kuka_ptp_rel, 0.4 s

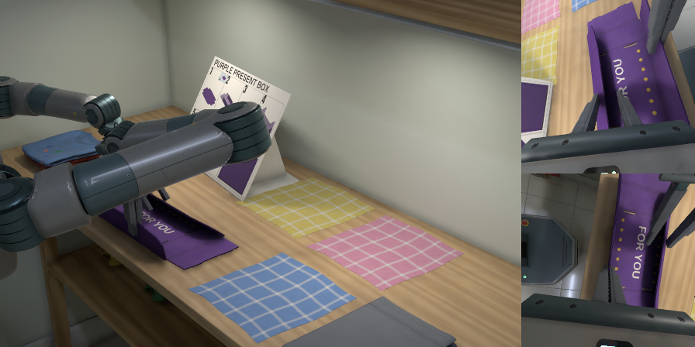R joints 107 32 -108 137 -100 64 22, 446 -61 840, 17 22 -96, 98 -10 15, 2. L joints 85 37 -86 116 -98 61 -20, 572 19 839, 17 -50 -85, -96 11 -25, 41. Torso joints 565. Base. Camera -564 -1524 1754, 64 65 -41, 71 -71 -3

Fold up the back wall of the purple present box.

R: PTP_REL {A1 0.00, A2 0.01, A3 0.00, A4 0.06, A5 -0.05, A6 0.01, A7 0.06}
R: GRIP(1.4)
L: PTP_REL {A1 1.91, A2 -2.50, A3 1.63, A4 -7.92, A5 9.45, A6 4.13, A7 -4.75}
L: GRIP(40.0)
